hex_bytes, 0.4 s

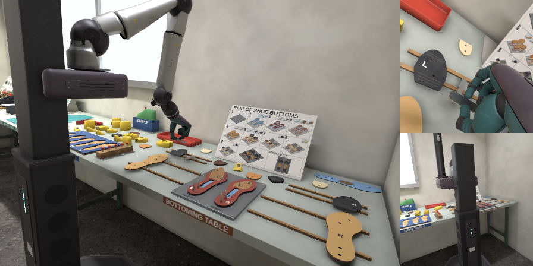R -80 278 1007, -2 100 -3, 71 3 71, 4, tips 17 33 106, 19 58 108, 7 45 64, -10 42 57, -21 41 52. Base. Camera 378, 2 23 97, 100 -7 0

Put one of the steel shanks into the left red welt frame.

36F7228198107E3DD3FFF800800800800800800800800800800800800800800800800800800
